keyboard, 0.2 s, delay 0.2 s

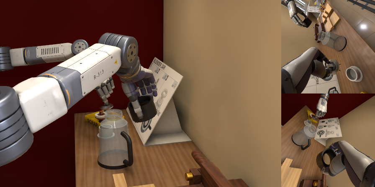R -4 284 824, 29 95 11, 7 -13 99, 63, tips 16 9 124, 21 87 125, 5 87 125, -12 79 121, -28 82 109. L -141 378 1170, 33 93 14, -40 0 92, 4, tips 15 -31 124, 16 -55 126, 7 -45 63, -10 -42 56, -22 -41 51. Base. Camera 541, 0 29 96, 100 2 0

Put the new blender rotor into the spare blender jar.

R> x15 L> d7 r31 s28 x4
